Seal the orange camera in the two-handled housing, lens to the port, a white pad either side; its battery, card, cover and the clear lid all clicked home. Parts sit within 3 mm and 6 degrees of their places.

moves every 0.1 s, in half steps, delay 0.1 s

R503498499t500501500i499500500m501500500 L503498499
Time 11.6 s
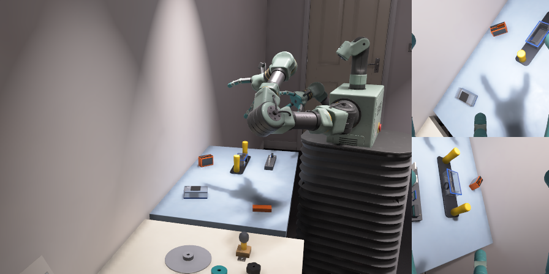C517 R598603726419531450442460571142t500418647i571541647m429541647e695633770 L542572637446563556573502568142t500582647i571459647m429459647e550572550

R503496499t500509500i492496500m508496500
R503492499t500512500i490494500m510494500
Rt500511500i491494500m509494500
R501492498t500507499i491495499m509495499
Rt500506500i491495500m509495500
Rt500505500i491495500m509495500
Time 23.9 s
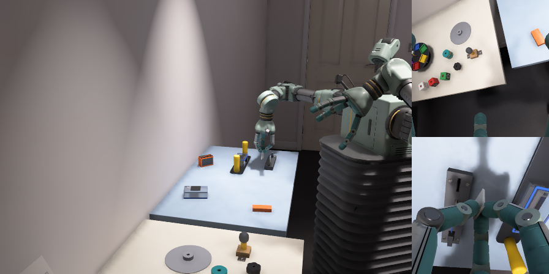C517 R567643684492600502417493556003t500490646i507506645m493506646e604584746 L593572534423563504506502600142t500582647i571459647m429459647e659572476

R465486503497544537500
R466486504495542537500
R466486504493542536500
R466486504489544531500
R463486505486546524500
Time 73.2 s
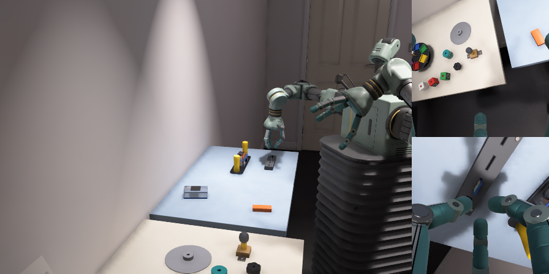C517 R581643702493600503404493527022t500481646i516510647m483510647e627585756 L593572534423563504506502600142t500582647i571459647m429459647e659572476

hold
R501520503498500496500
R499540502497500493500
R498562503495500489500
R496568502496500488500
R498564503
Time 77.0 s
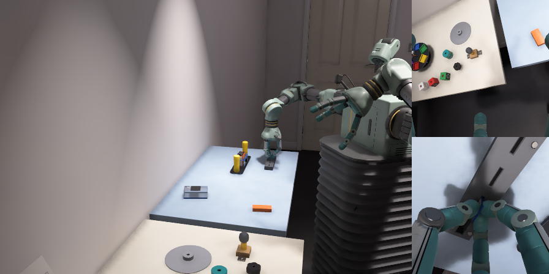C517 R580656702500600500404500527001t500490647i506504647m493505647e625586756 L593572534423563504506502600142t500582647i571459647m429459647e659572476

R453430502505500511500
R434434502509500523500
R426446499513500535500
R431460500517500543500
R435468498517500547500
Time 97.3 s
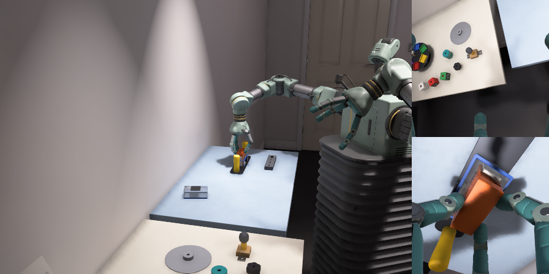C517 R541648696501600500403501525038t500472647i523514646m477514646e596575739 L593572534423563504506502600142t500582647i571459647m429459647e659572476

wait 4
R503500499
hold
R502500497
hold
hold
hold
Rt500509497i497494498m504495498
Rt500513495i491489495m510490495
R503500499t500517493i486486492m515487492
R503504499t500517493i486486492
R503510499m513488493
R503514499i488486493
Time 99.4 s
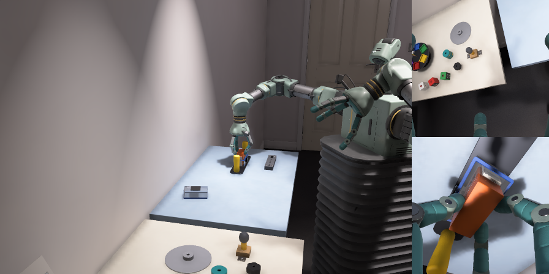C517 R541649696500600499403501525033t500473646i519513645m481513644e595576738 L593572534423563504506502600142t500582647i571459647m429459647e659572476

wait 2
Rt500515495i492488495m509489495
R502508501t500508498i496494498m504494498
R502500501t500500499i501500500m499500500
R502496501t500499500i502501500m498501500
Rt500498500i503501500m497501500
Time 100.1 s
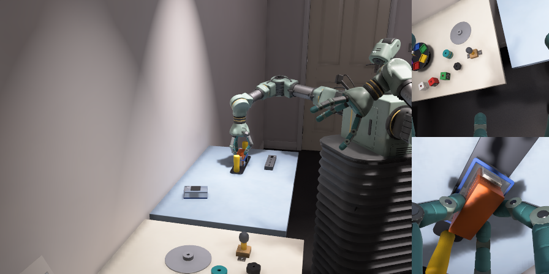C517 R541650696501600499403501525030t500472645i515515643m484514644e595576738 L593572534423563504506502600142t500582647i571459647m429459647e659572476

Rt500498500m497501500
hold
R504482501
R503464499t500501500i501500500e501480498
R504454501t500502500
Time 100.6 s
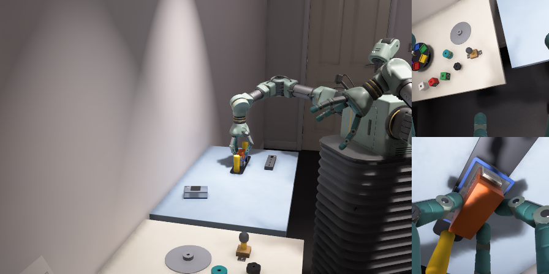C517 R541649696501600499403501525036t500470645i518516644m481515643e596576739 L593572534423563504506502600142t500582647i571459647m429459647e659572476

R509460501502502501500t500501500i503501501m498501501
R512474500502504501500
hold
Rm499500500
hold
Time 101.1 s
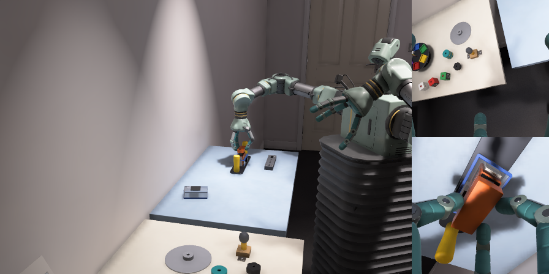C517 R542644696500600500404500527038t500471645i520517644m480516644e597573739 L593572534423563504506502600142t500582647i571459647m429459647e659572476

Rt500499501i503500501m497500501
Rt500498501i505500502m495500502
Ri505500502m495500502
R504498501500500507500t500494500i508502501m492502501
R509498501500498519500
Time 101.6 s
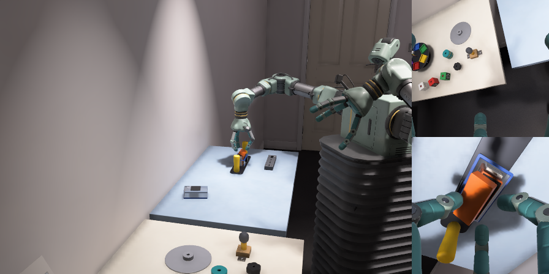C517 R543644696500600500404500527044t500469646i524516646m475516646e597573739 L593572534423563504506502600142t500582647i571459647m429459647e659572476

R512500503500496533500t500496500i505502500
R517500504499496542500
R517502504496496546500m499500500
R518502502496496546500i501500500
R518502502496496546500
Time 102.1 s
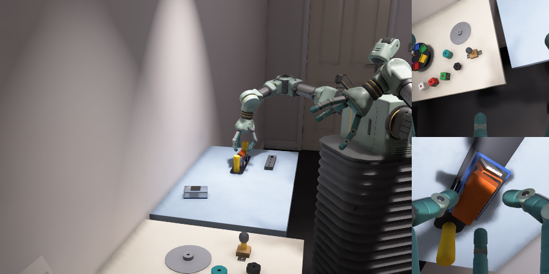C517 R544644696482598500405483525056t500464646i531519646m469518646e605576745 L593572534423563504506502600142t500582647i571459647m429459647e659572476

R518502502496496546500
R514502500498496539500
R510504499
R503506499
R498508499
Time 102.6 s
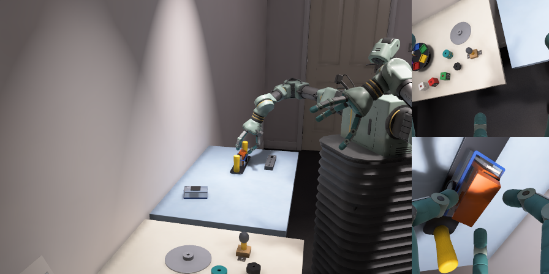C517 R546645697457590498412459524056t500464646i531519646m469518646e615582752 L593572534423563504506502600142t500582647i571459647m429459647e659572476

R497510501499500502500
R496508499
R497506501
hold
hold
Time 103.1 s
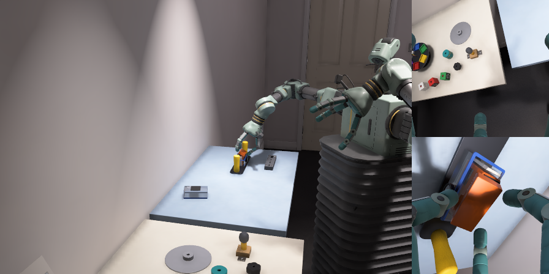C517 R545647697455589497413457524056t500464646i531519646m469518646e616582752 L593572534423563504506502600142t500582647i571459647m429459647e659572476

hold
hold
R502498497t500508500i493496500m507496500
Rt500501500i498498500m502499500
Rt500504499i494496498m506496498
R504498498497500501500t500504500i496497500m504498500
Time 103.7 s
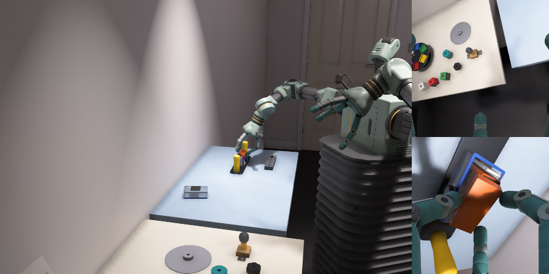C517 R545647696455589497413457524048t500467646i528516646m472516646e615582752 L593572534423563504506502600142t500582647i571459647m429459647e659572476

R503498499t500504501
Rt500503501i498499501m502499501
R502498501500500500500t500501500m500499500
Rt500504498i495497498m504497498
Rt500505498i494496498m506496498
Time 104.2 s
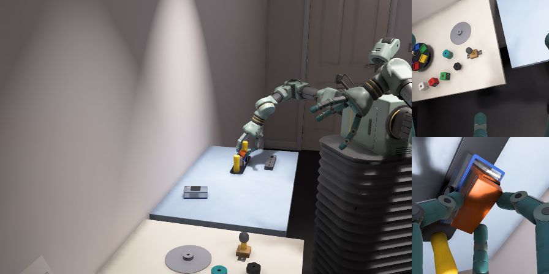C517 R545647696455589496413457524041t500471647i525515647m476514646e616582752 L593572534423563504506502600142t500582647i571459647m429459647e659572476

Rt500506498i493495497m507496498
R503498499i495496498m505496498
Ri497496499m503496499
Rt500506498m501496499
Ri498496499
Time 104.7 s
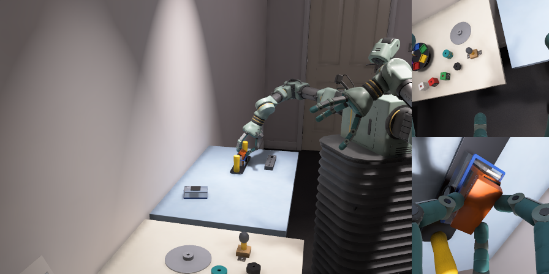C517 R545647696455589496413457524036t500471646i521514646m480513645e616582752 L593572534423563504506502600142t500582647i571459647m429459647e659572476

R503496499
R503494499
R503488499i499495498m501495499
R501482498
R500478500
R500476500501500498500
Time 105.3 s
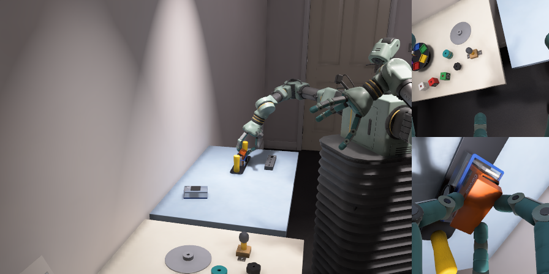C517 R545646696455589496413457524036t500471646i521513645m479513645e616582752 L593572534423563504506502600142t500582647i571459647m429459647e659572476

R497480501502500487500
R493484500503502473500i500495500m501496499
R488490500503502463500
R485492497503504456500
R485492497502504453500i496497499m504497499
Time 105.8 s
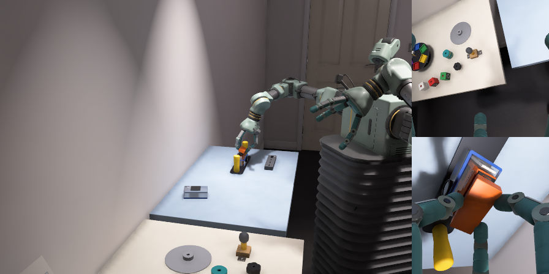C517 R544644696466594498409468524036t500471646i522513646m479513645e612580750 L593572534423563504506502600142t500582647i571459647m429459647e659572476

R487492498502504453500e427458447
R487492498502504453500e430464447
R487492498503504456500e430462442
R491492499503504466500e448478456
Re467486471
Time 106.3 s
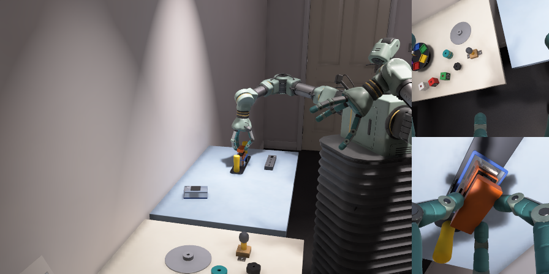C517 R542643696495600499404495526036t500471646i521513646m480513646e600574742 L593572534423563504506502600142t500582647i571459647m429459647e659572476

hold
hold
R502498501500500500500
Ri497496498m502496498
hold
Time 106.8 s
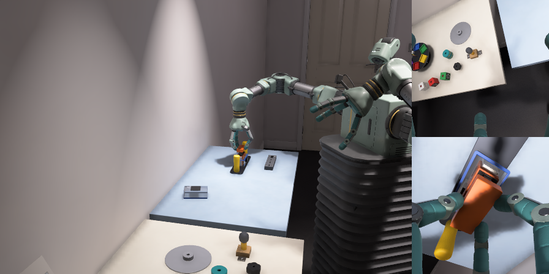C517 R541643696501600500404501527036t500471646i521513646m480513646e596572739 L593572534423563504506502600142t500582647i571459647m429459647e659572476

R501500498
R501502498499500502500
R501506498i497497499m503497499
R503510499
R503512499
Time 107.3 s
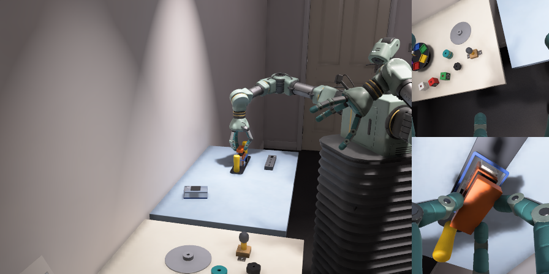C517 R541644696501600500404501527036t500471646i521513645m480513645e596572738 L593572534423563504506502600142t500582647i571459647m429459647e659572476

R503512499
R502512501
R502512501
R502512501
R503512499
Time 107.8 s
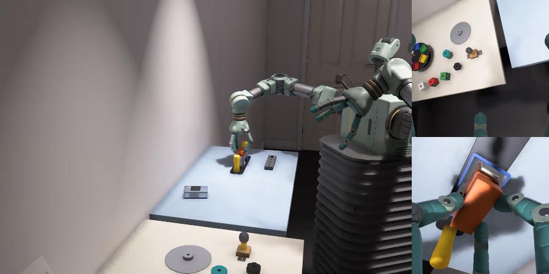C517 R541646696501600500404501527036t500471646i521513646m480513645e596573739 L593572534423563504506502600142t500582647i571459647m429459647e659572476

R503508499
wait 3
Rt500503499i499498499m501498499
Rt500499500i500499500m500499500
Rt500498500i501501500m499501500
Rt500497500i503502500m497502500
Rt500497500i504502500m496502500
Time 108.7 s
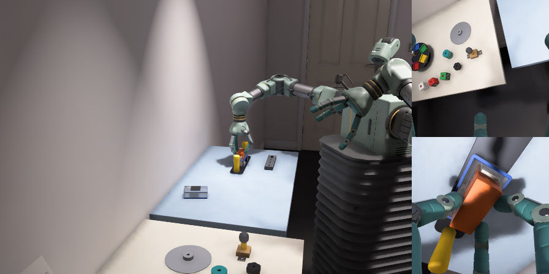C517 R541648696501600500404501527037t500469646i521514645m480514645e595574738 L593572534423563504506502600142t500582647i571459647m429459647e659572476

Rt500497500i504502500m496502500
Rt500499500i505502501m494502501
Ri505502501
R502488501i504501501m496501501
R502474501
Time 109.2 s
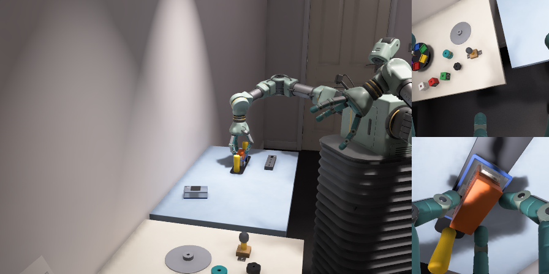C517 R541648696501600500404501527049t500466646i527517646m473517646e596574738 L593572534423563504506502600142t500582647i571459647m429459647e659572476

R506466499m498500500
R511470498502500501500i501500500
R516480498m499500500
hold
hold
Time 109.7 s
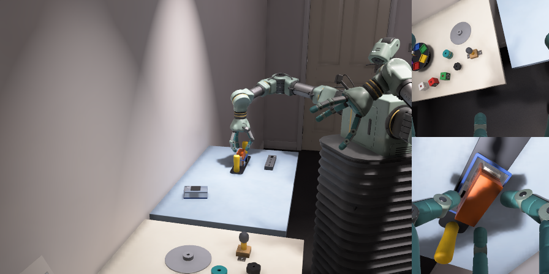C517 R542644696500600500404500527051t500466646i529517647m471517646e596573739 L593572534423563504506502600142t500582647i571459647m429459647e659572476

hold
hold
Rt500503500i497498500m503498500
Rt500511500i490494500m510494500
Rt500511500i490494500
Rt500511500i489494500m510494500
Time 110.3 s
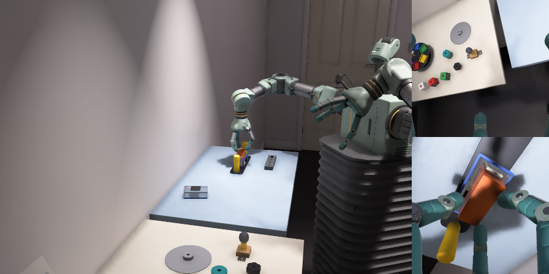C517 R543644696500600500404500527038t500473646i524514647m476514646e597573739 L593572534423563504506502600142t500582647i571459647m429459647e659572476

Rt500511500i490494500m510494500
Rt500509496i488493494m511494495
Rt500502500i497498500m502499500
Rt500505498i493496496m507496497
Rt500517491i479488486m521488486
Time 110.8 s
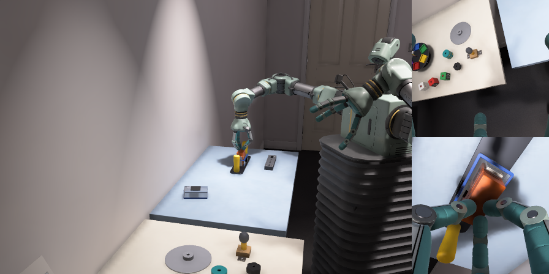C517 R543644696500600500404500527012t500485645i511507645m488507645e597573739 L593572534423563504506502600142t500582647i571459647m429459647e659572476

Rt500500501i499499500m501500500
Rt500508496i488493493m512494493
Rt500495504i506504505m494504505
R503498499t500500501i499500500m501500500
R503504499t500495502i506504503m495504503
R503512499t500497501
R503518499
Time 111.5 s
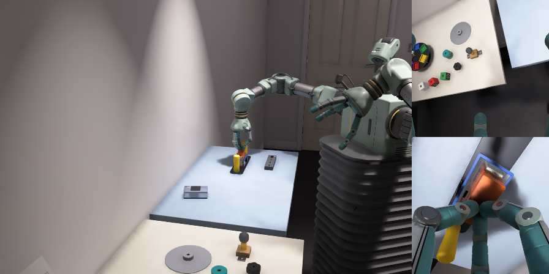C517 R543644696500600500404500527003t500489645i508504644m492504644e597573739 L593572534423563504506502600142t500582647i571459647m429459647e659572476

R503522499m498501501
R502526501t500499501
R502532501i502501501
Ri501500501
Rt500503499i495497498m505497498
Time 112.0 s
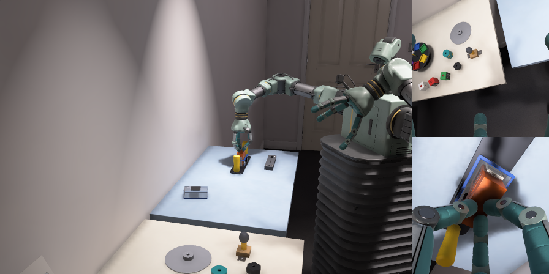C517 R543645696500600500404500527009t500487645i511507645m489507645e597573739 L594572534422563504506502600142t500582647i571459647m429459647e659572476

Rt500507496i490493494m511493494
R501530503t500511495i485491491m516491491
Rt500510496i487492492m513492492
Rt500511495i486492490m515492490
R498520506t500510496m514493491
R498502506t500498501i498499498m502499498
R497484505502502501500t500474505i521512504m479513504
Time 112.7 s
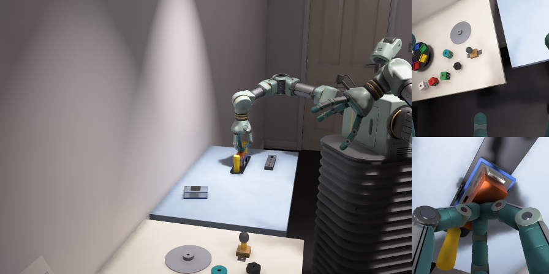C517 R543646695500600500404500527000t500492642i505503642m494503642e596574739 L593572533423563504506502600142t500582647i571459647m429459647e659572476

R492468497501514506500t500461505i537522505m463522505
R492456487502526508500t500462505i538523504m462523504
R488452475501536517500t500474500i531518500m471517500
R482454466501542524500t500490499i512507499m489506499
R477464459499542531500i502501499m498501499
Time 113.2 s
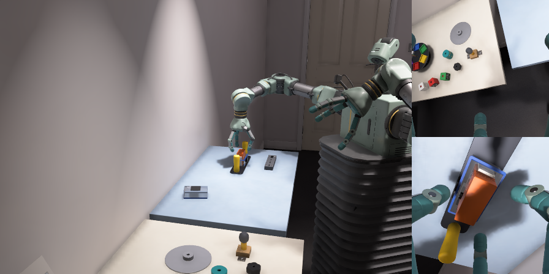C517 R541642694497600501407497536083t500451647i543525647m457525647e596572739 L593572534423563504506502600142t500582647i571459647m429459647e659572476

R473472458500542533500t500501500m502499500
R473480458496540536500i498499500
R473484458495540537500
R473484458492540538500
R472484455487540537500
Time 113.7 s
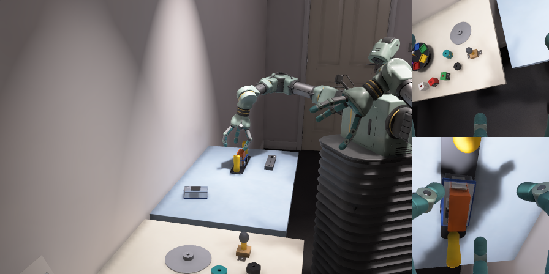C517 R535637687478597504422480559088t500449647i545526646m455526646e595572738 L593572534423563504506502600142t500582647i571459647m429459647e659572476

R470484454484540535500
R467486452480542530500
R464488450476544522500e471498471
R461488446473546516500e465498465
R460490445470546509500e462502460
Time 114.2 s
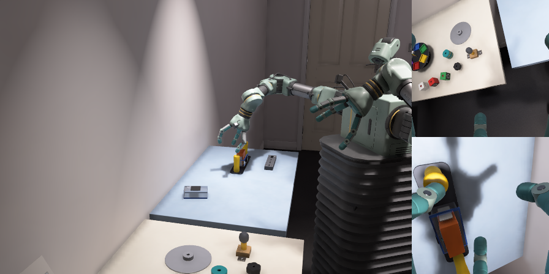C517 R529634679459591504445472579087t500449647i545526646m455526646e592573735 L593572534423563504506502600142t500582647i571459647m429459647e659572476

R458492444470546506500
R458492444468546505500
R458494444468546505500
R458494444469546503500
R458498444470546502500
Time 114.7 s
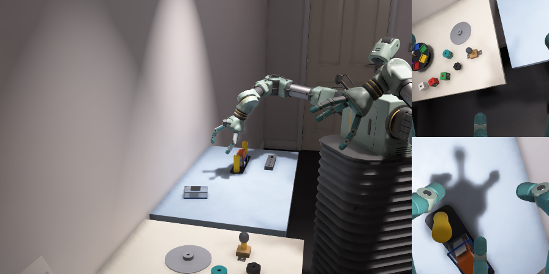C517 R521633668455589499473487595087t500449647i545526646m455526646e585573728 L593572534423563504506502600142t500582647i571459647m429459647e659572476

R458502444471546500500
R460504448473546501500
R466508456478538500500
R478510469483530501500
R488508482
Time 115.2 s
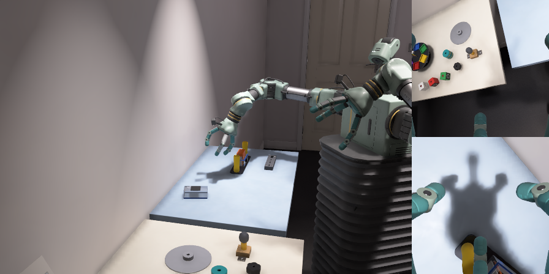C517 R512634658454589497501505600087t500449647i545526646m455526646e578576719 L593572534423563504506502600142t500582647i571459647m429459647e659572476

R494504491494510501500
R499502497
hold
hold
hold
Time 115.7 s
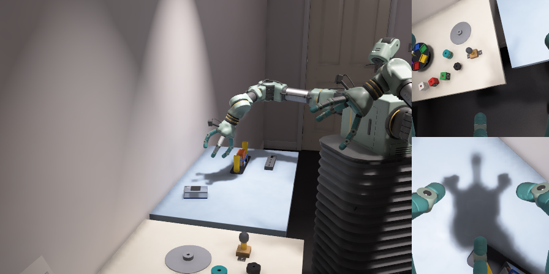C517 R511635656453588497510509599087t500449647i545526646m455526646e577578717 L593572534423563504506502600142t500582647i571459647m429459647e659572476

B501501501
B505508505
B514521513
R501496496500500500500 B522535521
B528543526
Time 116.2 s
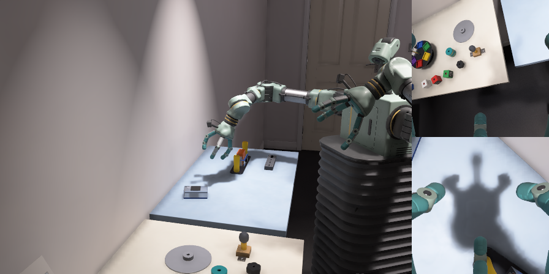C517 R508635649453588495508510599087t500449647i545526646m455526646e574578712 L593571529422563501504503600142t500582647i571459647m429459647e660572472

B528544527
B524537523
B514524514
hold
hold
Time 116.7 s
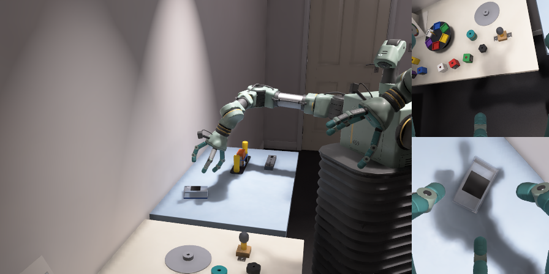C517 R500635612454588493500508600087t500449647i545526646m455526646e561578683 L593573498423564497497501600142t500582647i571459647m429459647e665571450

hold
hold
hold
hold
hold
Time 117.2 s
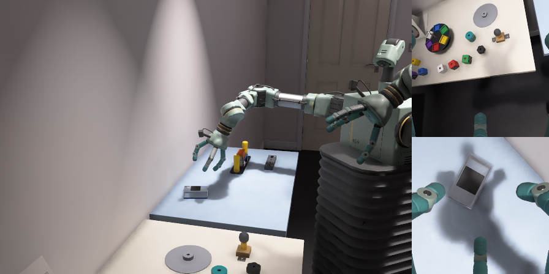C517 R500635616454588492500509600087t500449647i545526646m455526646e561578683 L594572502423563496497502600142t500582647i571459647m429459647e665572450

hold
hold
hold
hold
hold
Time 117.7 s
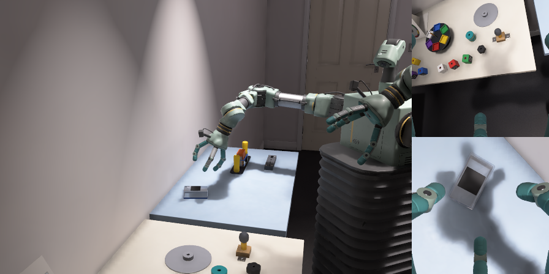C517 R501635615454588492500509600087t500449647i545526646m455526646e561578683 L594572502423563496497502600142t500582647i571459647m429459647e665572450

hold
hold
R496508499500500493500
R489520498504500483500
R477538495505500470500
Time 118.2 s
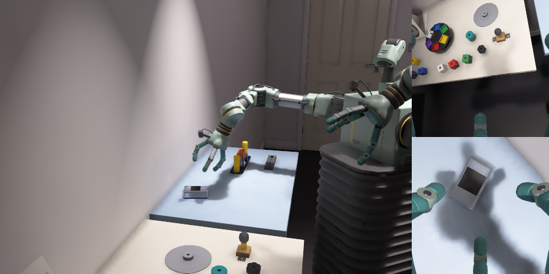C517 R500636615455589492500509600087t500449647i545526646m455526646e561578682 L594572502423563497497502600142t500582647i571459647m429459647e665572450

R468552491508500459500
R463560490509500453500
R462566489510500449500
R462564489509500451500
R464560489508500452500
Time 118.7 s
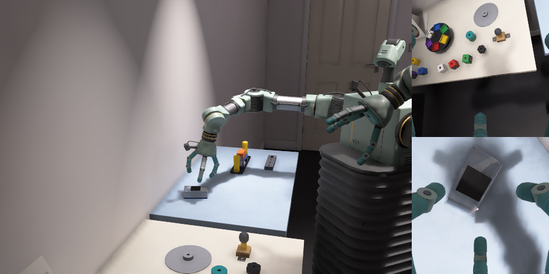C517 R495646614480598497502503600087t500449647i545526646m455526646e555580670 L594572501423563496497502600142t500582647i571459647m429459647e665572450

R474554492504500464500
R484548495504500476500
R494546498
R499540502
R501530503
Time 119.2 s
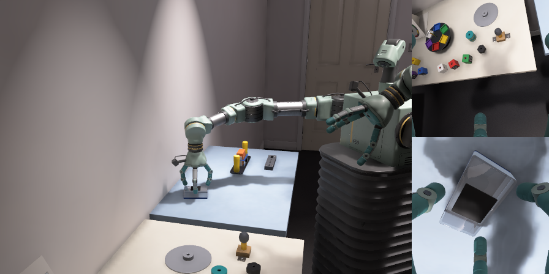C517 R491657612500600500503500600087t500449647i545526646m455526646e551586649 L594572501423563497497502600142t500582647i571459647m429459647e665571450

hold
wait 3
R503498502
hold
hold
hold
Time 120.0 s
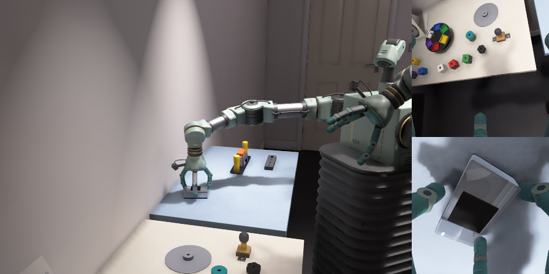C517 R490660612500600500503500600087t500449647i545526646m455526646e551588647 L594572501423563497497502600142t500582647i571459647m429459647e665571450

R504496505
hold
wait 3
Rt500503500i497498500m503498500
Rt500510500i491494500m510494500
Rt500504500i495497500m505497500
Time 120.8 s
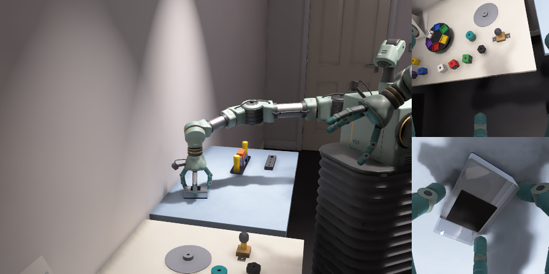C517 R491660613500600500503500600084t500450647i543525646m456525646e551588648 L594572501423563497497502600142t500582647i571459647m429459647e665571450

Rt500501500i498499500m501499500
Rt500501500i499500500m501500500
Rt500505499i495497499m506497499
Rt500507499i492495499m508495499
hold
R503494502t500507499i494496499m506496499
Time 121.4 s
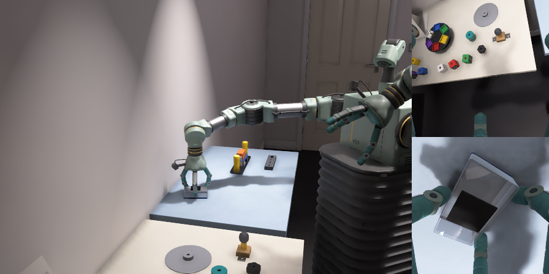C517 R491660613500600500503500600070t500456646i537522646m464522646e551588648 L594572501423563497497502600142t500582647i571459647m429459647e665571450

R507480507499504502500t500508499i495495499m504497499
R511466512499510504500
R520456528497518512500t500507499m503496499
R530456541496526521500
R536460550492530531500
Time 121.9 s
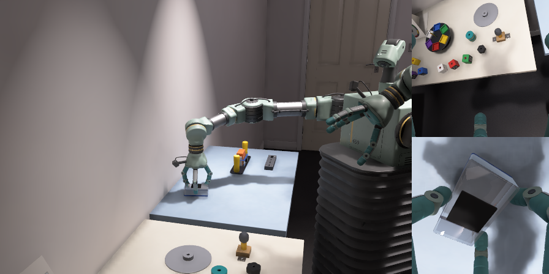C517 R491657614498600500506500600068t500456646i536522646m465521646e551586652 L594572501423563497497502600142t500582647i571459647m429459647e665571450

R540466552490532537500
R541468551488532540500
R540472548487532542500i496494499m503495499
R542472549487532542500
R542472552485532541500
